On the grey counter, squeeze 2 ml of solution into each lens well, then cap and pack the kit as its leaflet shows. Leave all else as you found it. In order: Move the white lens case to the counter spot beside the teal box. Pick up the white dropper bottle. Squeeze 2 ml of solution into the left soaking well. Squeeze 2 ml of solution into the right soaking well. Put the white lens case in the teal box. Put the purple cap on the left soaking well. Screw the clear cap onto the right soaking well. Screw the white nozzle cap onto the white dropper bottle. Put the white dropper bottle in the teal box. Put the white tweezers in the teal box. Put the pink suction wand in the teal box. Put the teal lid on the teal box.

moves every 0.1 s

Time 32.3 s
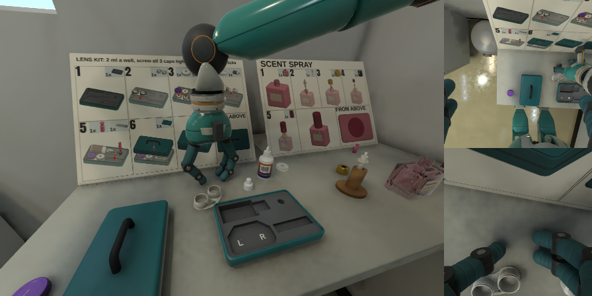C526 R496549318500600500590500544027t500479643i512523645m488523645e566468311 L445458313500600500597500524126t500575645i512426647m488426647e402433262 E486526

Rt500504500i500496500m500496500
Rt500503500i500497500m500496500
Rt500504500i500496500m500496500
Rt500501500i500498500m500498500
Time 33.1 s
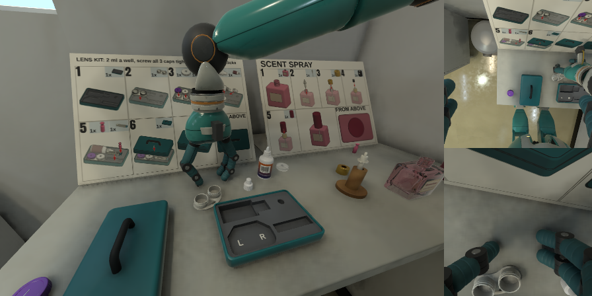C526 R496549318500600500590500544047t500467646i512531647m488532647e566468311 L444458313500600500597500524126t500575645i512426647m488426647e403433262 E486526

Rt500488499i500517499m500516499
Rt500493500i500508500m500507500
Rt500498500m500504500
Rm500501500
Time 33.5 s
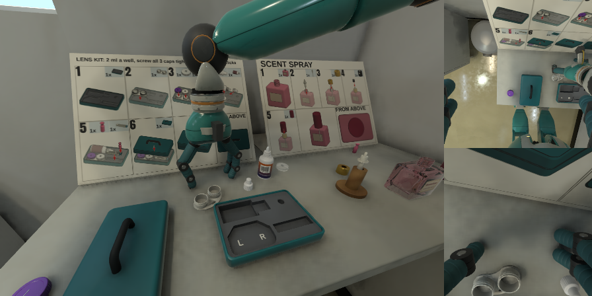C526 R496549318500600500590500544074t500455646i512546646m488546646e566468311 L444458313500600500597500524126t500575645i512426647m488426647e402433262 E486526

Rt500503500i500499500m500499500
Rt500508499i500494500m500494500
Rt500513499i500490500m500489500
Rt500512499i500489500m500489500
R500496500500499500500t500516498i500485499m500486499
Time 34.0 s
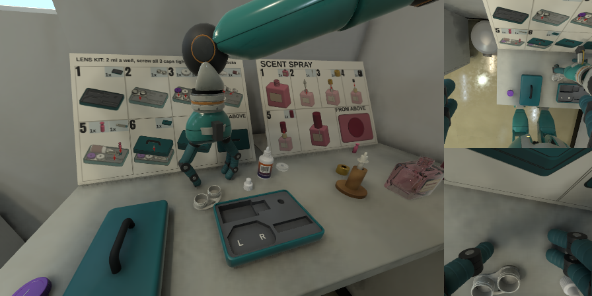C526 R496549318501600500590500544053t500467645i512537646m488536646e566468311 L445458313500600500597500524126t500575645i512426647m488426647e402433262 E486526

R500484499500496500500t500522495i500479497m500480497
R500501500500500500500t500522494i500480496m500481496
Rt500518494i500482496m500482496
Rt500513496i500486497m500486497
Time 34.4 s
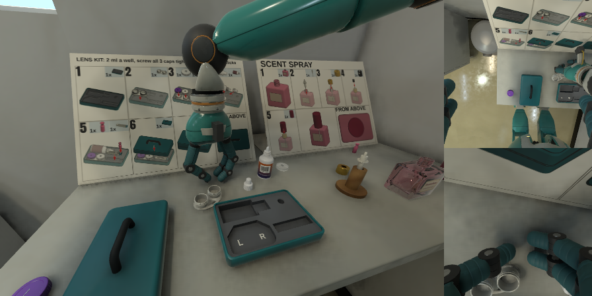C526 R496549318501600500590500545007t500491638i512515642m488515642e566468311 L444458313500600500597500524126t500575645i512426647m488426647e402433262 E486526

Rt500509498i500489498m500489498
Ri500491499m500492499
R500499500t500482508i500512505m500512505
R500488500500498500500t500480508
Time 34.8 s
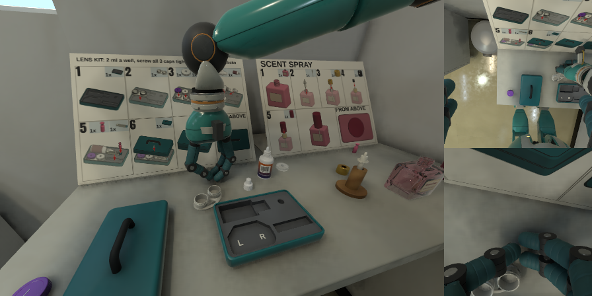C526 R496549318501600500589500545006t500489641i512512644m488512644e566468311 L445458313500600500597500524126t500575645i512426647m488426647e402433262 E486526

R500477499500492500500
R500477495500478500500
R499485492500463500500e501489500
R499493491500456500500e500493500
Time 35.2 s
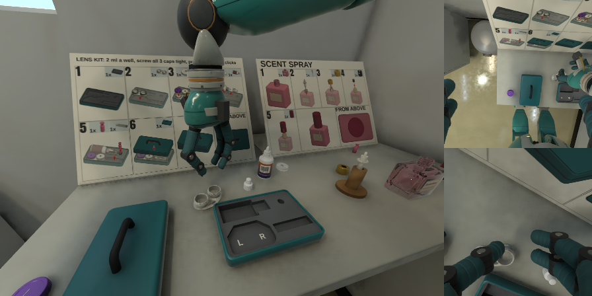C526 R495540316500600500565499576027t500477645i512522646m488521646e567463311 L445458313500600500597500524126t500575645i512426647m488426647e402433262 E486526

R499497491499454500500e500497500
R500499491499454500500e500499500
R500499490500453500500e500499500
R500499490500453500500e500499500
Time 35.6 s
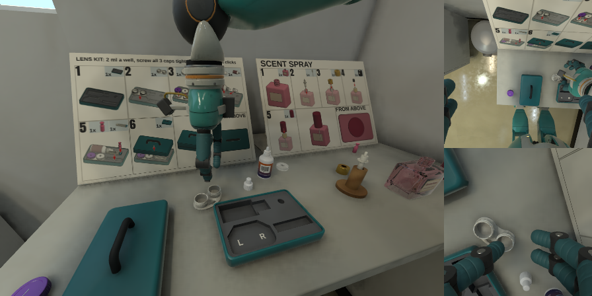C526 R495540312500600500502499600027t500477645i512522646m488521646e567462311 L445458313500600500597500524126t500575645i512426647m488426647e402433262 E486526

R499498491499454500500e500499500
R499498491499455500500e499499500
R499499491500457500500e499499500
R500500493500465500500e499499500
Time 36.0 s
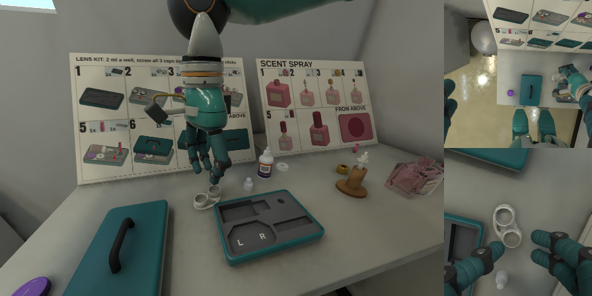C526 R495539308500600500442500581027t500477645i512522646m488521646e567461311 L445458313500600500597500524126t500575645i512426647m488426647e403432262 E486526

R500500495499475500500
R500499498499486500500
hold
R500500500
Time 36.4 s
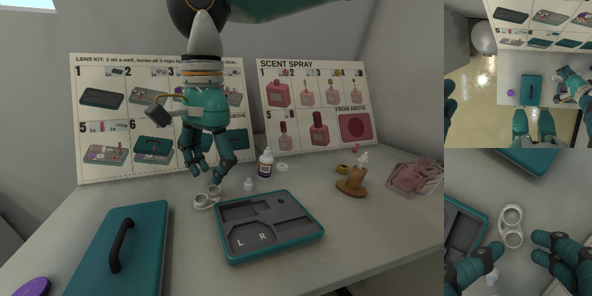C526 R495539307500600500429500570027t500477645i512522646m488521646e567461311 L444458313500600500597500524126t500575645i512426647m488426647e402432262 E486526

hold
hold
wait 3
R498507497
R496515495
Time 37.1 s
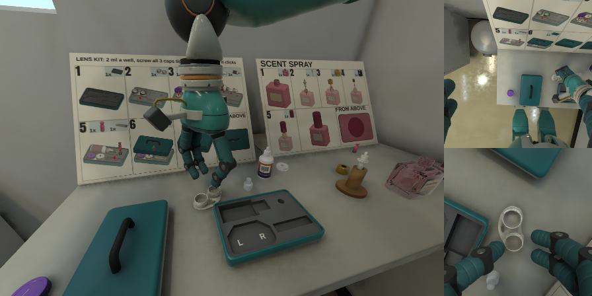C526 R494541306500600499429501570027t500477645i512522646m488521646e566462311 L445458313500600500597500524126t500575645i512426647m488426647e402432262 E486526

R497517495
R498516497
R499514499
R500511500
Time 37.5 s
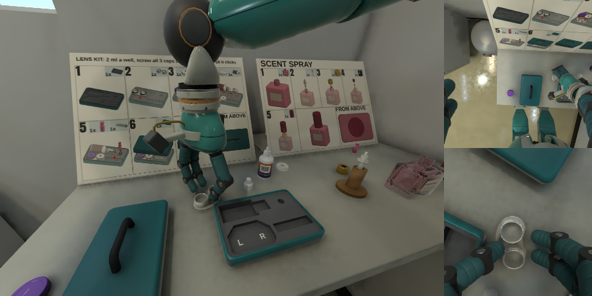C526 R494547305500600499429501570027t500477645i512522646m488521646e564466311 L445458313500600500597500524126t500575645i512426647m488426647e402432262 E486526

R500506500
hold
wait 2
Rt500505500i500496500m500496500
hold
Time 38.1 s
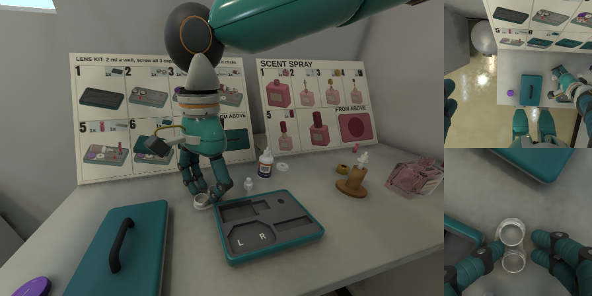C526 R494548305500600500429500570026t500478645i512521646m488521646e564467311 L445458313500600500597500524126t500575645i512426647m488426647e402432262 E486526

Ri500496500m500496500
Rt500505500i500496500m500496500
Rt500504500i500496500m500496500
Rt500504500i500496500m500496500
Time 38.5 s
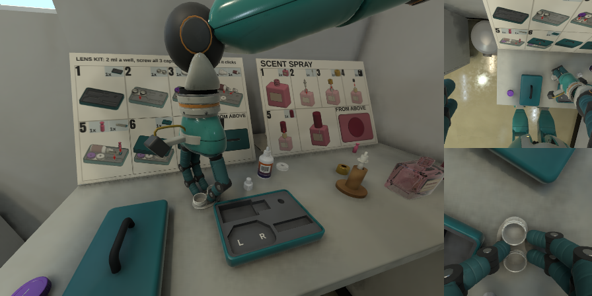C526 R494548305500600500429500570015t500484645i512516646m488516646e564467311 L445458313500600500597500524126t500575645i512426647m488426647e402432262 E486526

Rt500505500i500496500m500495500
Rt500501500i500499500m500499500
Rt500504498i500497499m500497499
Rt500507497i500495498m500495498
Rt500509496i500494497m500494497
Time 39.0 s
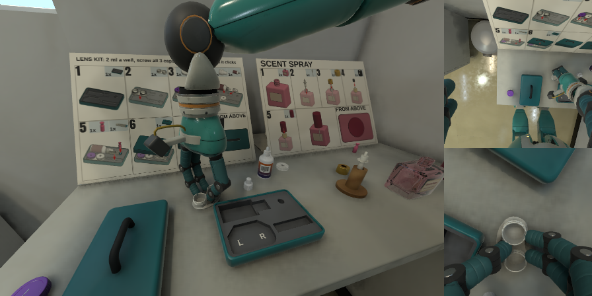C526 R494548305500600500429500570013t500485646i512515647m488515647e564467311 L444458313500600500597500524126t500575645i512426647m488426647e402432262 E486526

Rt500509497i500493498m500493498
hold
Rm500494498
hold
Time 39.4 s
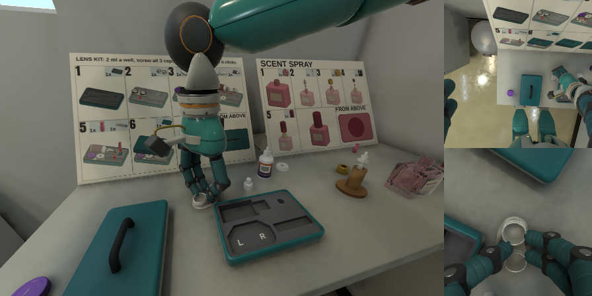C526 R494548305500600500429500570011t500486645i512515647m488514647e564467311 L444458313500600500597500524126t500575645i512426647m488426647e402432262 E486526

R500494500500499500500
R500483501500496500500
R500479502500487500500
R500485504500474500500
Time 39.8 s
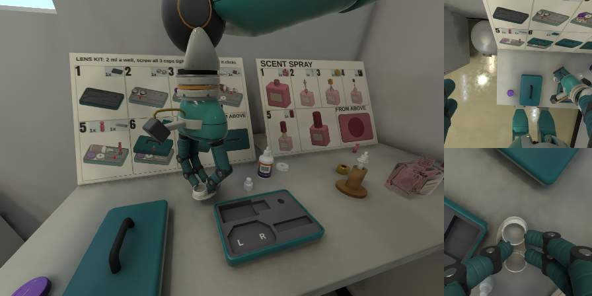C526 R494542306500600500420500560011t500486645i512515647m488514647e565464311 L445457313500600500597500524126t500575645i512426647m488426647e402432262 E486526

R500493505500466500500e501493500
R501498506500463500500e500495500
R501501506500462500500e501498500
R501501507500461500500e501500500
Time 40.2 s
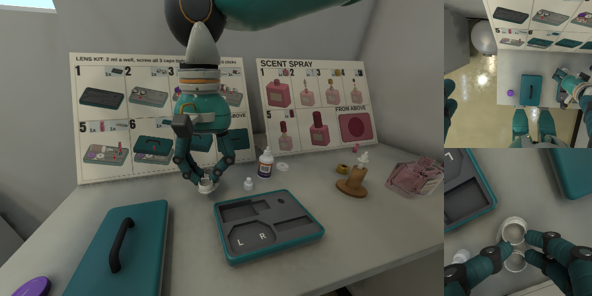C526 R494541308500600500400500509011t500486645i512515647m488514647e565462311 L445457313500600500597500524126t500575645i512426647m488426647e402432262 E486526

R500500506500461500500
R500500506500461500500
R500501506500461500500
R501501506500461500500
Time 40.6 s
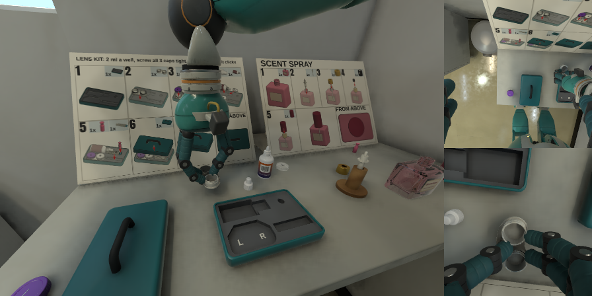C526 R494541311500600500412500453011t500486645i512515647m488514647e566463311 L445457313500600500597500524126t500575645i512426647m488426647e402432262 E486526

R501501506500461500500e500498499
R501500506500461500500e499497499
R500500505500461500500e499499500
R501502505500462500500e500501501
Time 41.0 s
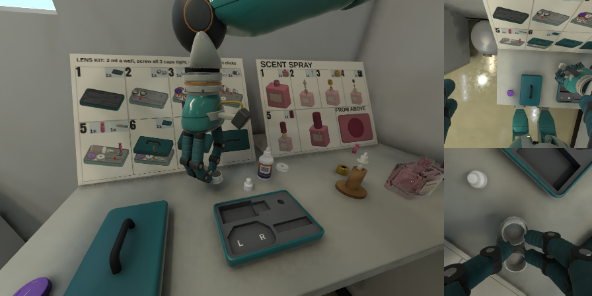C526 R494542313500600500451500413011t500486645i512515647m488514647e566463311 L444458313500600500597500524126t500575645i512426647m488426647e402433262 E486526

R501501506500461500500
R501499506500461500500
R500500505500462500500
R500502506500463500500
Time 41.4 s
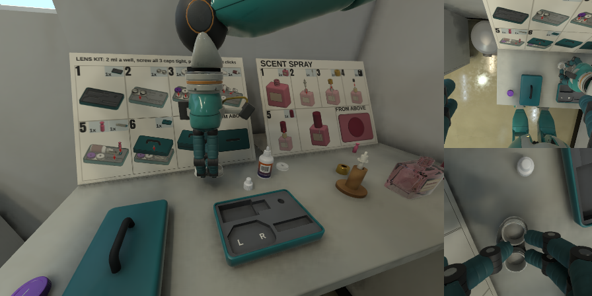C526 R495542316500600500506500400011t500486645i512515647m488514647e566463311 L445457313500600500597500524126t500575645i512426647m488426647e402432262 E486526

R500507505500470500500
R501515503500481500500
R501515501501491500500
R500508500
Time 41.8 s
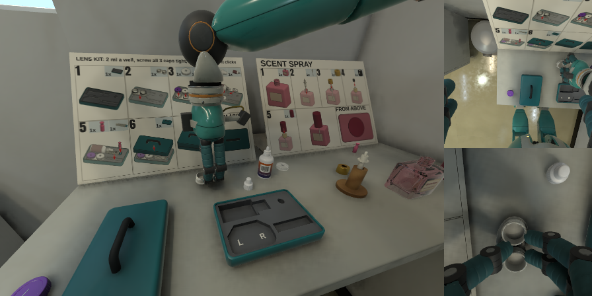C526 R495547317500600501530501405011t500486645i512515647m488514647e566466311 L444458313500600500597500524126t500575645i512426647m488426647e402432262 E486526

R500501500500499500500e498497500
R500500500
hold
hold
hold
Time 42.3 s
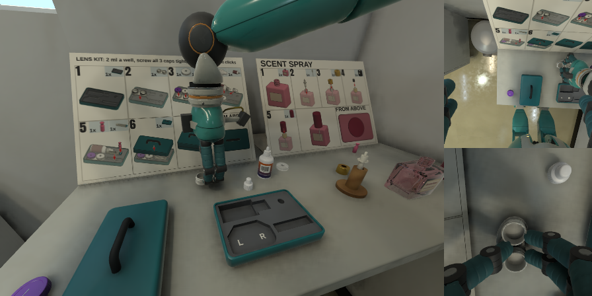C526 R495547317500600500531500405011t500486645i512515647m488514647e566466311 L444458313500600500597500524126t500575645i512426647m488426647e402432262 E486526

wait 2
R500501500
hold
R500502500
R500503500
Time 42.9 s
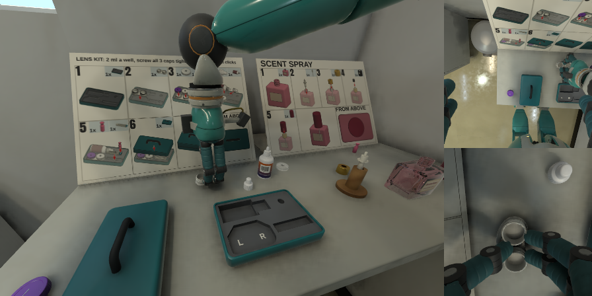C526 R495547317500600500531500405011t500486645i512515647m488514647e565466311 L445458313500600500597500524126t500575645i512426647m488426647e402432262 E486526

R500503500
R500503500
R500503500
R500503500
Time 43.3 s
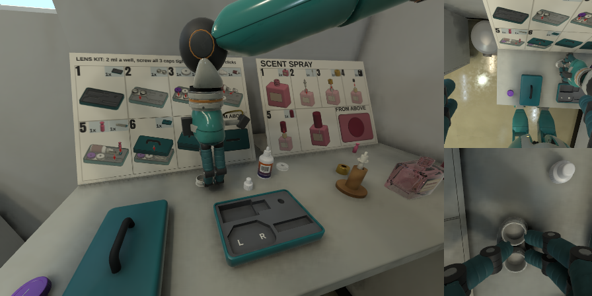C526 R495548317500600501531501405011t500486645i512515647m488514646e565467311 L445457313500600500597500524126t500575645i512426647m488426647e402432262 E486526

R500500500
hold
hold
hold
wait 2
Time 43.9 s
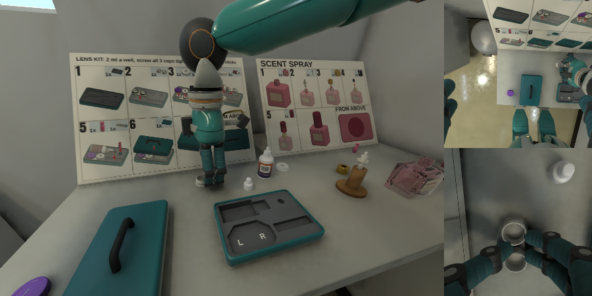C526 R495548317500600500531500405011t500486645i512515647m488514646e565467311 L444458313500600500597500524126t500575645i512426647m488426647e402432262 E486526

Rt500505498i500496498m500496498
Rt500501500i500499500m500499500
Rt500499500i500501500m500501500
Rt500497500i500503500m500503500
Rt500496500i500504500m500504500
Rt500493500i500506500m500506500
Rt500490500i500507500m500507500
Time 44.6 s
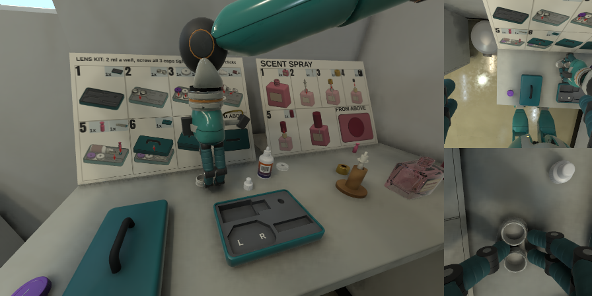C526 R495548317500600500531500405020t500482645i512519647m488518647e565467311 L444458313500600500597500524126t500575645i512426647m488426647e402432262 E486526

Rt500490500m500506500
Rt500492500
Rt500498500
Rt500502500
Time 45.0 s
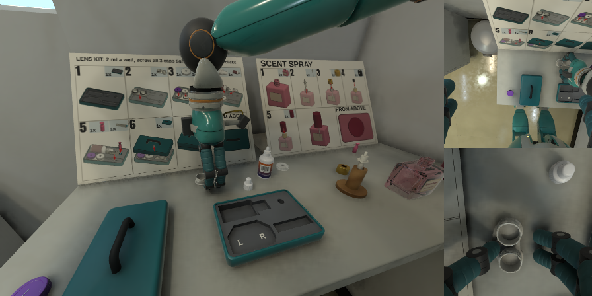C526 R495548317500600500531500405035t500472646i512524647m488524647e565467311 L444458313500600500597500524126t500575645i512426647m488426647e402432262 E486526

hold
hold
hold
R501488500500502500500
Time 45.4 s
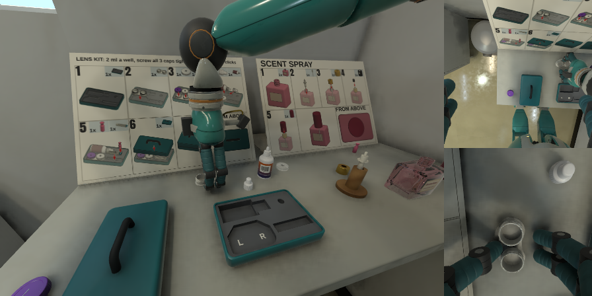C526 R495548317500600500531500405032t500475645i512524647m488524647e565467311 L444458313500600500597500524126t500575645i512426647m488426647e402432262 E486526

R504476499500506500500
R514471496500519500500
R524475492500533500500
R529481490500542500500e530484495
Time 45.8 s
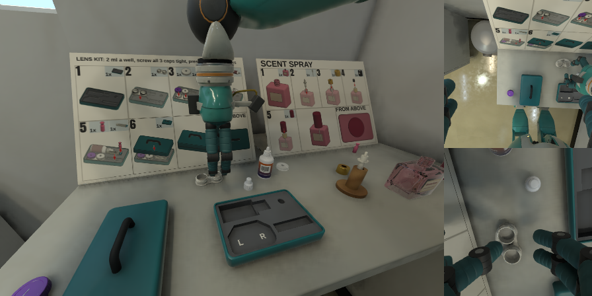C526 R501538315500600501504501400032t500475645i512524647m488524647e573460310 L445458313500600500597500524126t500575645i512426647m488426647e403432262 E486526

R531488489499544500500e530486493
R532491489499546500500
R532492489499546500500
R532492489499546499500
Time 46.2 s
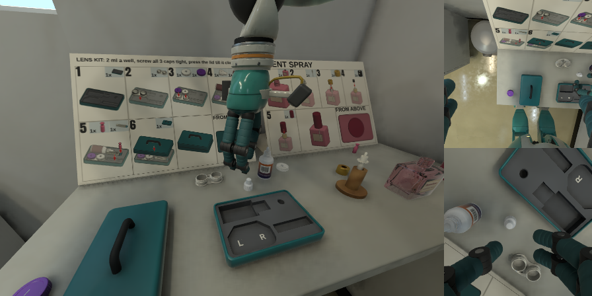C526 R512534311500600501448500415032t500475645i512524647m488524647e586456306 L445458313500600500597500524126t500575645i512426647m488426647e402433262 E486526

R531491490500545499500
R531491490500545499500e529488486
R532491489499546500500e530488483
R532491489499546500500e531490481
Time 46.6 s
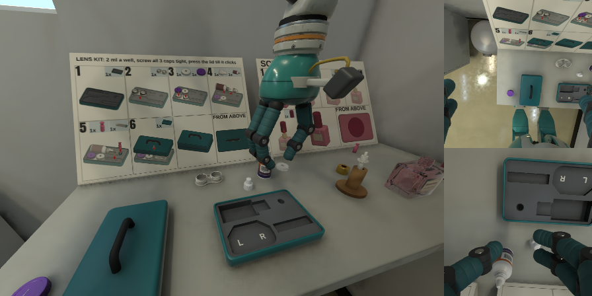C526 R528529306500600500404500474032t500475645i512524647m488524647e599451300 L444458313500600500597500524126t500575645i512426647m488426647e402433262 E486526

R531492489500545500500e531490479
R531492489500545500500
R531491490500546500500
R532492489499546499500
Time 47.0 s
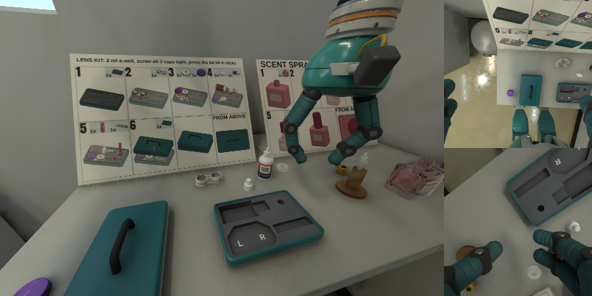C526 R541526301499600500408499540032t500475645i512524647m488524647e612448290 L444458313500600500597500524126t500575645i512426647m488426647e402433262 E486526

R532491490499545499500
R531491490500544500500
R529492490500542500500
R523494492499534500500
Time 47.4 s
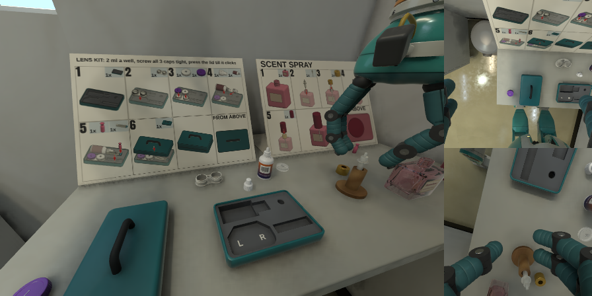C526 R555522296500600500451499587032t500475645i512524647m488524647e624445276 L445458313500600500597500524126t500575645i512426647m488426647e402433262 E486526

R516496494499524499500
R508498497500513499500
hold
hold
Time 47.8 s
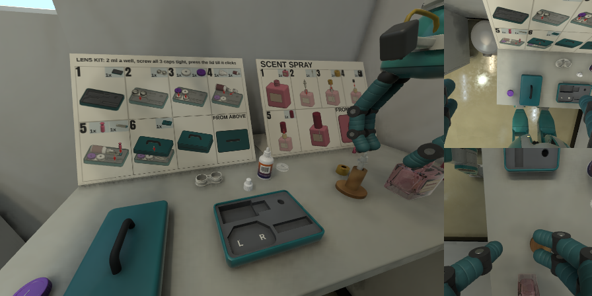C526 R559521295500600500472500596032t500475645i512524647m488524647e627445271 L444458313500600500597500524126t500575645i512426647m488426647e402433262 E486526

hold
hold
hold
L503510504504503500500t500492500i500509500m500509500
L507521509508507500500t500488500i500512500m500512500e493507499
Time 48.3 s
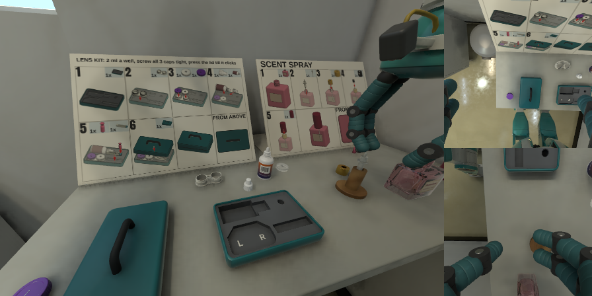C526 R559521295500600500472500596032t500475645i512524647m488524647e627445271 L445461314500600504598499521123t500571646i512431647m488431647e402433262 E486526

L510532514511511500500t500489500i500511500m500511500e490513499
L512539518514514500500t500491499i500511499m500511499e488518499
L513543519516515500500t500493500i500511500m500511500e487523499
L514545519517515500500t500494500i500511500m500511500
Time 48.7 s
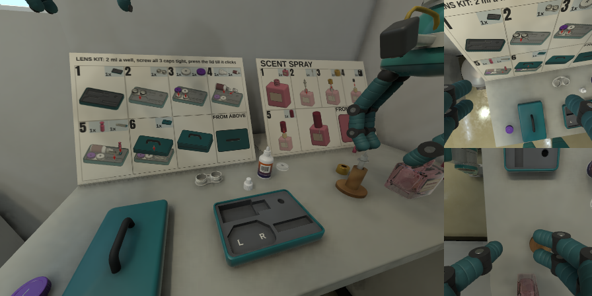C526 R559521295500600500472500596032t500475645i512524647m488524647e627444271 L451477323502597524600497501097t500559646i512445647m488445647e397440261 E486526

R500500500 L517545519517516499500t500494500i500512500m500512500
L519545517517516499500t500493500i500512500m500512500
L524543515518516497500t500492500i500512500m500512500
L528540512518516495500t500492500i500512500m500512500
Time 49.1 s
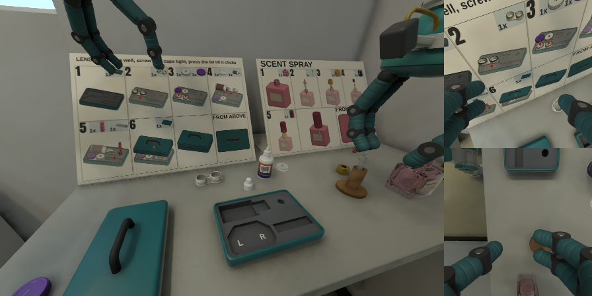C526 R559521295500600500472500596032t500475645i512524647m488524647e627445271 L459494330511589544598498480078t500552646i512457647m488457647e393453261 E486526

L532538508517517494500t500491500i500511500m500511500
L536537506517517493500t500491500i500505500m500505500
L538536504517517492500t500491500i500504500m500504500
L538534502516517492500t500490500
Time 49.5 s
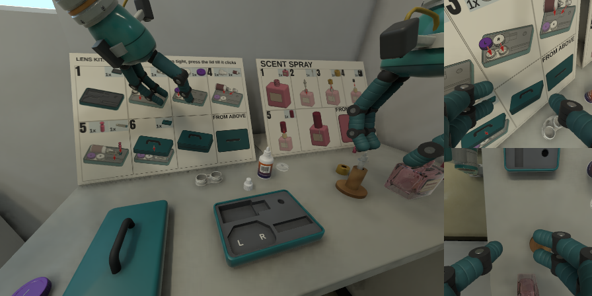C526 R559521295500600500472500596032t500475645i512524647m488524647e627445271 L476511333534572560588498453057t500541646i512466647m488466647e391469261 E486526

L539533498516517490500t500498500i500503500m500503500
L539532493516517489500t500491498i500509498m500509498e502544494
L539530487515517488500t500499500i500501500m500501500
L539528482513516487500t500490498i500506499m500506499
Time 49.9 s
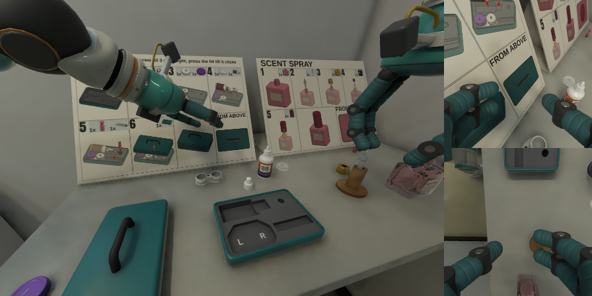C526 R559521295500600500472500596032t500475645i512524647m488524647e627444271 L494524329560551562573498432046t500534645i512471646m488471646e393487259 E486526

L538526479512516486500t500499501i500496501m500496501e509553483
L537525478512517486500e514555480
L536525478512516487500e518551481
L533524481511514488500t500501500e518537488
